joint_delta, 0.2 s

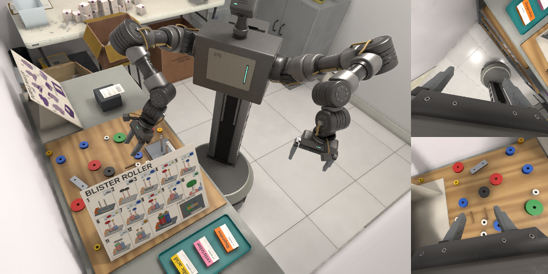R joints 119 13 -135 111 -68 -13 40, 584 -258 155, 45 -35 -82, -61 -79 0, 63. L joints -29 140 32 103 -69 38 137, 479 415 315, 0 0 -100, 0 -100 0, 110. Torso joints 735. Base. Camera 1188 245 1090, -63 -19 -75, -37 93 8

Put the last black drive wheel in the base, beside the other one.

R448605525478545407296493 B500500500
